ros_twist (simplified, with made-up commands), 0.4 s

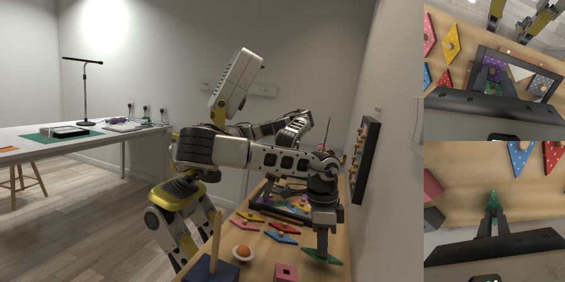R 494 -260 847, 17 3 -98, -18 98 0, 13. L 291 -48 851, -17 -3 -98, -16 99 0, 28. Base. Camera 486 -866 1214, -46 86 -23, 87 49 9

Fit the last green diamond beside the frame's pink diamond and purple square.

right_twist: {linear: {x: -0.047, y: 0.129, z: 0.050}, angular: {x: -0.02, y: 0.00, z: 0.48}}
right_gripper: {position: 0.000}
left_twist: {linear: {x: 0.002, y: 0.150, z: 0.113}, angular: {x: 0.01, y: -0.09, z: 0.00}}
left_gripper: {position: 0.028}
cmd_vel: {linear: {x: 0.000, y: 0.000}, angular: {z: 0.000}}
